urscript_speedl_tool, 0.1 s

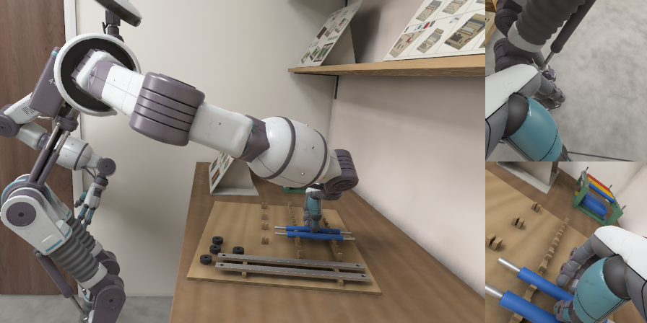R 231 418 1002, 1 99 12, 5 -12 99, 21, tips 21 37 153, 34 79 155, 9 79 155. L -710 661 1561, -62 78 8, -40 -40 83, 119, tips 21 14 152, 30 -130 154, 6 -130 154. Base. Camera 1280, 1 23 97, 100 -6 0

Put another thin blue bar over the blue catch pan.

speedl(in_tool([0.000, 0.000, 0.000, 0.00, 0.00, 0.00]), a=5) # right
rq_move(214) # right
set_thumb([0.003, 0.026, 0.000]) # right
set_index([0.000, -0.010, 0.000]) # right
set_middle([0.000, -0.019, 0.000]) # right
speedl(in_tool([0.000, 0.000, 0.000, 0.00, 0.00, 0.00]), a=5) # left
rq_move(0) # left
set_thumb([0.000, 0.000, 0.000]) # left
set_index([0.000, 0.000, 0.000]) # left
set_middle([0.000, 0.000, 0.000]) # left
set_base([0.000, 0.000, 0.00])
